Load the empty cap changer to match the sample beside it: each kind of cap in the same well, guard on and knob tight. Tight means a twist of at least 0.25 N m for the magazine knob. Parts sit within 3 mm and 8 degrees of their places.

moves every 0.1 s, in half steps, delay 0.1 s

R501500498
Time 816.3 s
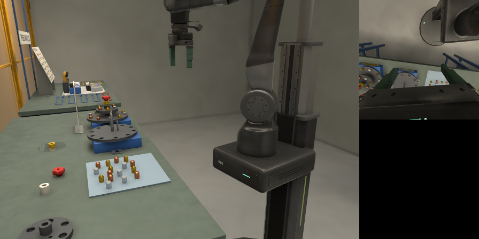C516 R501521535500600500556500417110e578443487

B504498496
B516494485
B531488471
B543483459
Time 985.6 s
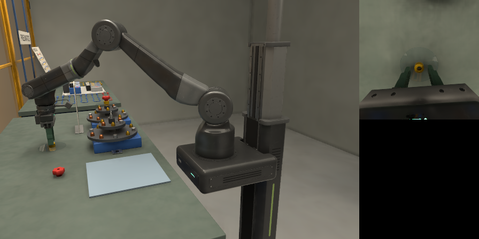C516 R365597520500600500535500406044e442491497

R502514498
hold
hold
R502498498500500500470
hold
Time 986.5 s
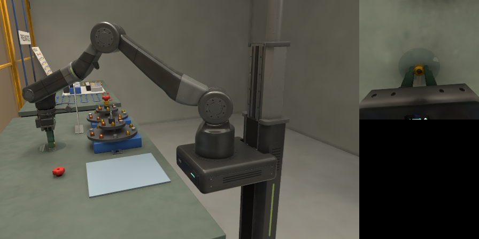C516 R365599520500600500535500406025e441492497

R502494500
R502482500
R504466500
R516440499
R530420502
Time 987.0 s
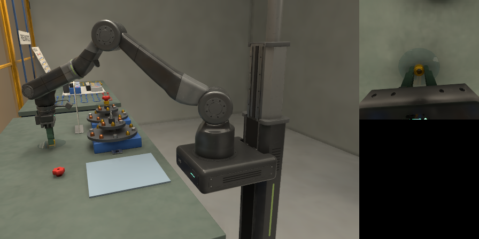C516 R366593520500600500535500406025e444488497

R556414504
R578422506
R592430507
R596436510
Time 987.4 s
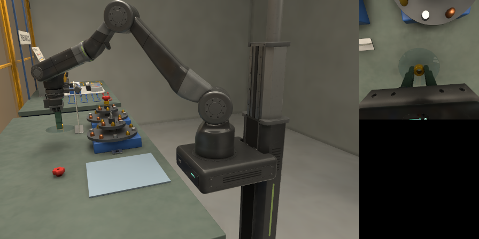C516 R380576522499600500535500406025e458472497

R600440510
R602444510
R604446508
R604448508
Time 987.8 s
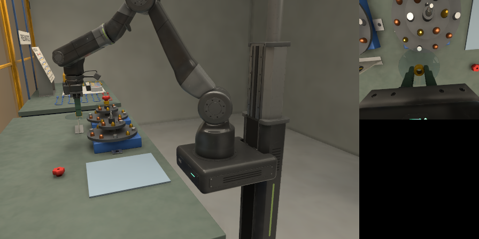C516 R401565524499600500535500406025e477458496

R606450510
R604456510
R592472509
R574490506
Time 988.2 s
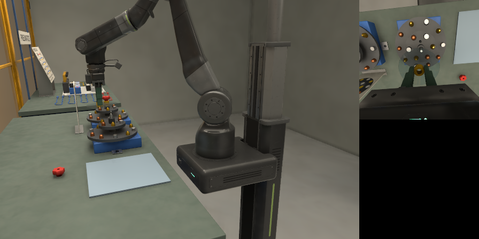C516 R422556526499600500535500406025e496449495

R546510504
R520520502
R506518500
hold
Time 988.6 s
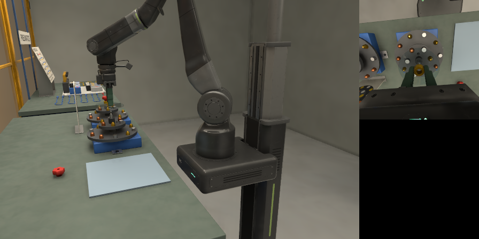C516 R428559527500600500535500406025e498448495

hold
hold
R500510498
R500524498
R502536500
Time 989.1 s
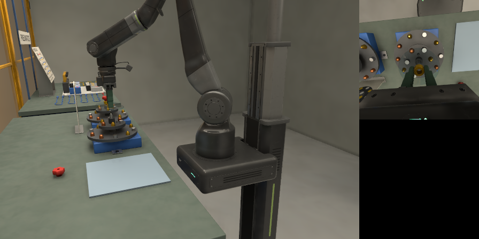C516 R428562527500600500535500406025e497449496

R502540500
R502538500
R502530498500500500514
R502518498
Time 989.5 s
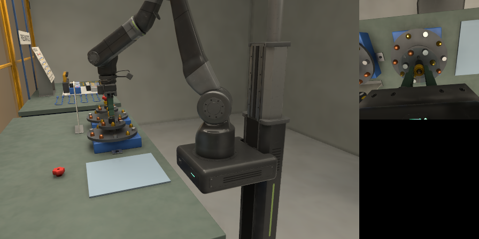C516 R428570527500600500535500406025e492451497

hold
hold
R502494498
R502484498
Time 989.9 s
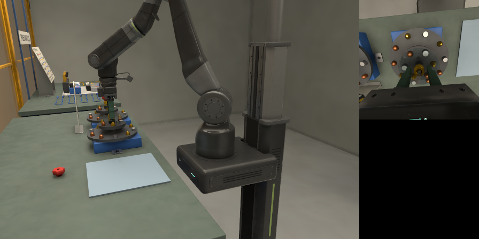C516 R428570527500600500535500406039e491451497

R500470498500500500515
R498454494
R497448486500498500500
R489466461500488500500
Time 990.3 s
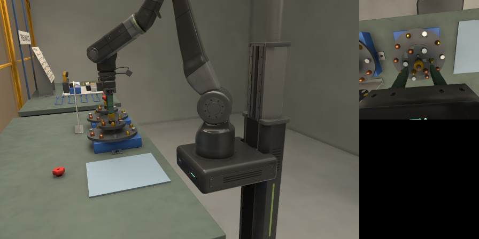C516 R428562525500600500535500406054e496449495

R477490438500478500500
R472506428500470500500
R474514430500464500500
R475518432500462500500
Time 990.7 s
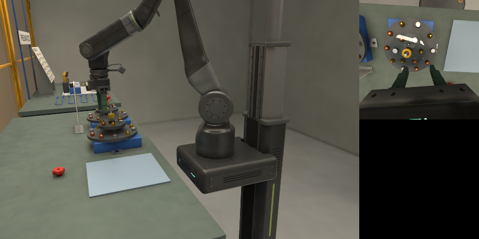C516 R422562512500600500554500416054e494449491

R475520434500462500500
R475520434500462502500
R475520434500462502500
R475520434498462500500
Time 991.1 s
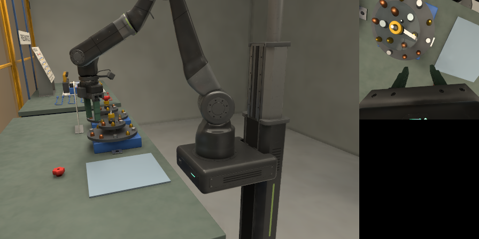C516 R416567497500600501575501434054e489451486

R475522434498460500500
R477524434500460500500
R477524434500462500500
R475524436500462502500
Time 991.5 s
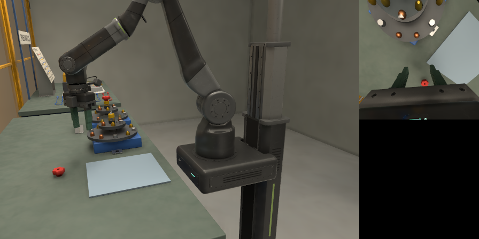C516 R411572483501600501591500459054e483455479

R475524436498462502500
R477524436498462500500
R479526438500462500500
R477530438500462500500
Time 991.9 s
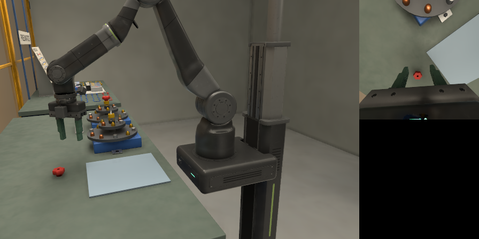C516 R405577470500600500599500486054e476459473

R477532438498462502500
R479542442498464502500
R482550448500470500500
R489548467500482500500
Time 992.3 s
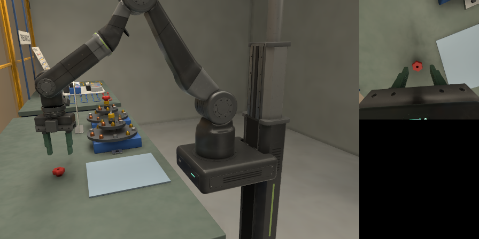C516 R400587457500600500599500512054e469466465

R495538488
R502520500
hold
hold
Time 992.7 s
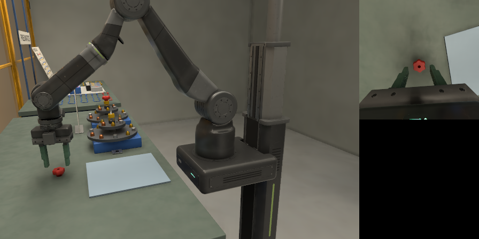C516 R400592456500600500599500515054e466469463

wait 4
R500500502
hold
hold
hold
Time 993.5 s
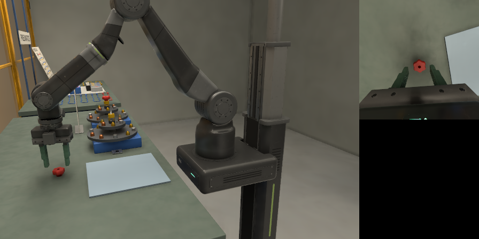C516 R399592456500600500599500515054e466469463

R504510500
R504522500
R504530500
R502528500
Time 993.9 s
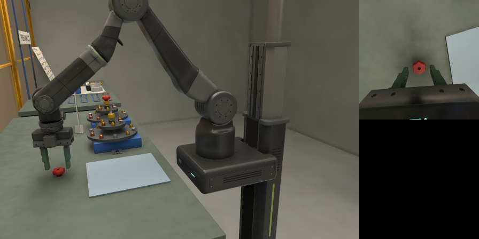C516 R400596456500600500599500515054e464471463

R502516500
hold
hold
R502500502500500500470
hold
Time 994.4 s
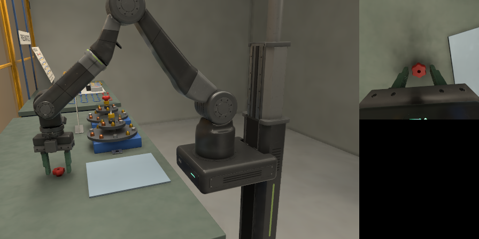C516 R400598456500600500599500515054e463472462

hold
hold
hold
hold
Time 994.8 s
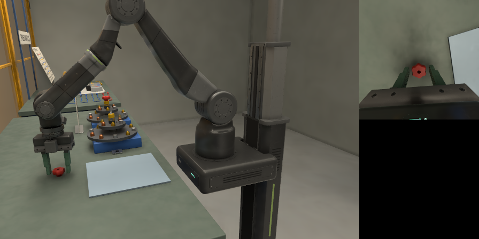C516 R400599456500600500599500515036e462472462

R502496500
R502484500
R502470502
R509454517500498500500
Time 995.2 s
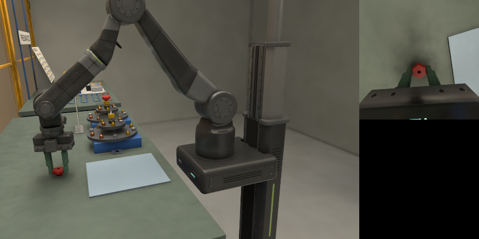C516 R400597456500600500599500515036e464470463

R515440537500492500500
R525436560500482500500
R532442577500474500500
R537448587500470500500
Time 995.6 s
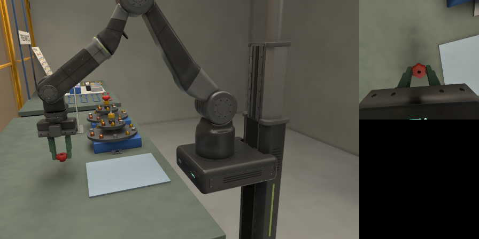C516 R404585465500600500597500524036e473462471

R537450589500468500500
R537452589502466500500
R537452589502466500500
R537454589502468500500
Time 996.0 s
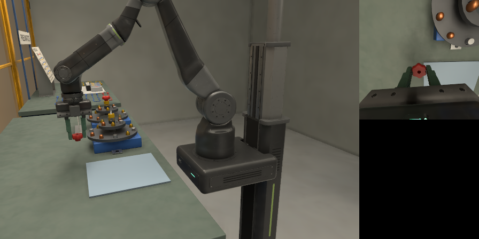C516 R411574484500600500588501547036e483455481

R537454589500468500500
R537456589500468498500
R537456589502468498500
R537458591502468500500
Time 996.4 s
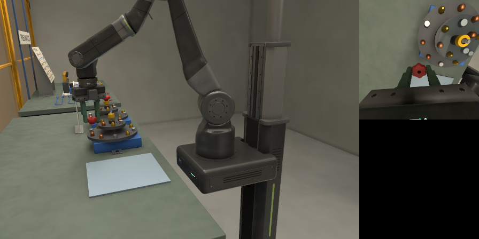C516 R419565503500600499575500566036e492450489

R537460589500468500500
R536466583500474500500
R530476571502484500500
R520492548502492500500
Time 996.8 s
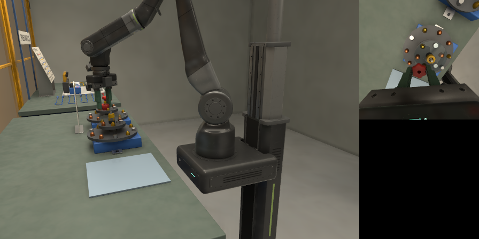C516 R426557522500600499560501580036e499448494

R510508523
R504510506
hold
hold
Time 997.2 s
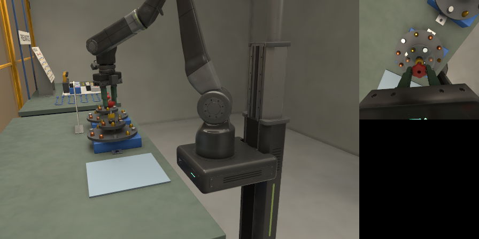C516 R428558527500600500558500581036e498448495

hold
R502498500
R502504500
R502512500
R502520500
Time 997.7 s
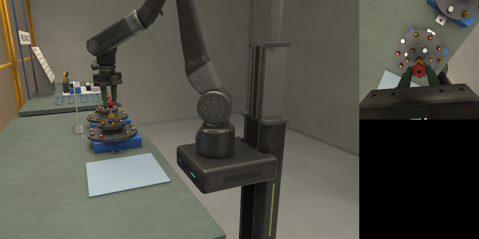C516 R428560527500600500558500581036e498448496

R502522500
R502518498
R502514498
R502510500500524500500
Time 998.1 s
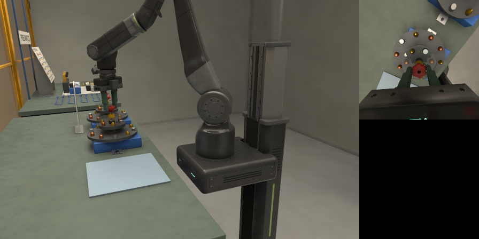C516 R428564527500600500558500581035e495449496

R502504500500568500500
R502500500500600500500
R502500500500612500500
R502500500500612500500
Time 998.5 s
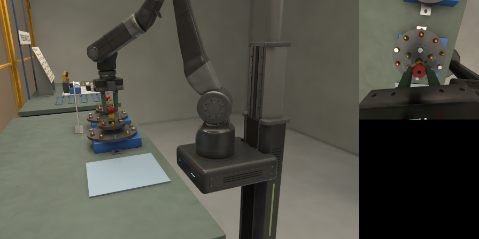C516 R428564527500600500595500532034e495449496

R500500500500612500500
R500500500500612500500
R500500500500612500500
R500500500500612500500
